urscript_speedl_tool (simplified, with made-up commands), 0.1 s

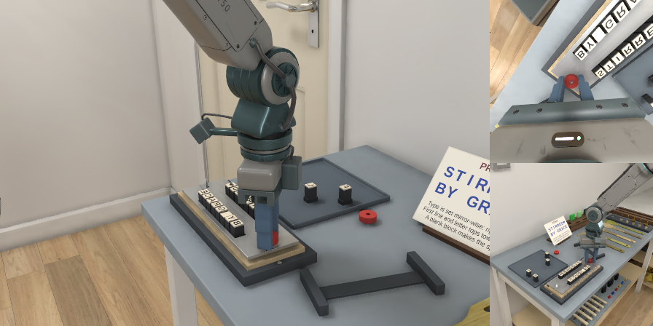R 13 393 668, 0 100 1, 26 -1 96, 25. Base. Camera 440, -2 39 92, 100 5 0

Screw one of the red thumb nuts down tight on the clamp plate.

speedl(in_tool([0.000, 0.000, 0.000, -0.02, -0.01, 1.46]), a=5)
rq_move(255)
set_base([0.000, 0.000, 0.00])
